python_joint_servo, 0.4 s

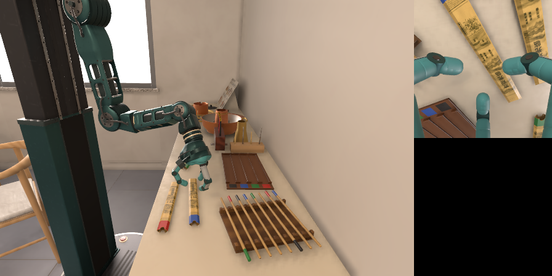R joints 3 2 103 -25 -74 -140, 439 -61 59, 0 0 -100, -74 67 0, 52, tips 0 -35 140, 30 17 140, -30 17 140. Torso joints 761. Base. Camera 613 -666 460, -21 91 -35, 97 23 1
arm.servo_j([0.045, 0.030, 1.805, -0.439, -1.291, -2.447])
arm.gripper.move(0.052)
arm.move_thumb(0.000, -0.035, 0.140)
arm.move_index(0.030, 0.017, 0.140)
arm.move_middle(-0.030, 0.017, 0.140)
torso.move(0.761)
base.move(0.000, 0.000, 0.000)

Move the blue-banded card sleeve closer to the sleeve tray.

arm.servo_j([0.046, 0.021, 1.650, -0.465, -1.142, -2.371])
arm.move_thumb(0.000, -0.034, 0.140)
